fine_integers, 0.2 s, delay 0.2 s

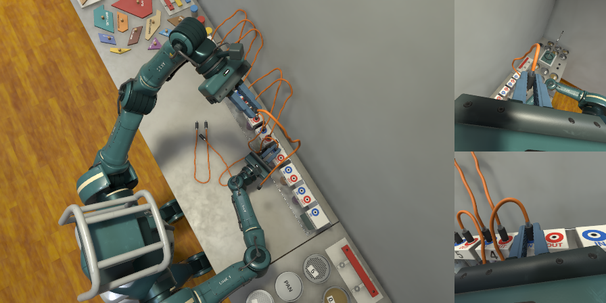R 634 93 150, 97 25 3, 25 -97 0, 13. L 461 96 711, 34 -79 -51, -92 -40 1, 13. Base. Camera 235 -139 1429, 17 23 -96, 88 -48 4
63397,9338,14954,-20465,-2605,-21163,1264,46098,9585,71065,19519,-12775,11098,1260,0,0,0

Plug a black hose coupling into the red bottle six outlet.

63437,9341,15265,-20864,-2696,-20771,0,46419,9635,70987,19514,-12750,11078,0,2,4,0
